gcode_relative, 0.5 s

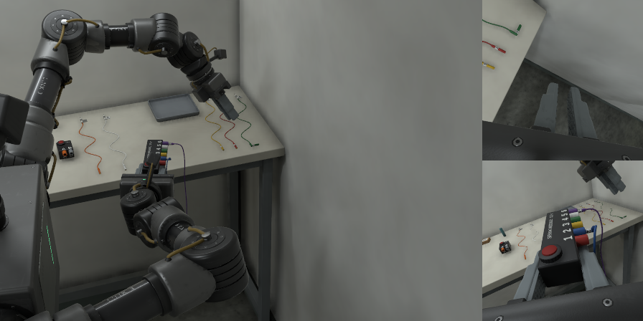R 345 360 180, 17 97 -17, 99 -17 -2, 36. L 565 612 155, 53 -18 -83, 35 -84 40, 13. Camera 299 -1111 1175, 14 82 -55, 99 -17 -1

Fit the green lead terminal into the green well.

T1 G91 G1 X0.0 Y0.0 Z0.0 A0.0 B0.0 C0.0 S0.0
T2 G91 G1 X41.5 Y65.4 Z-73.0 A23.3 B-8.3 C-9.9 S13.5
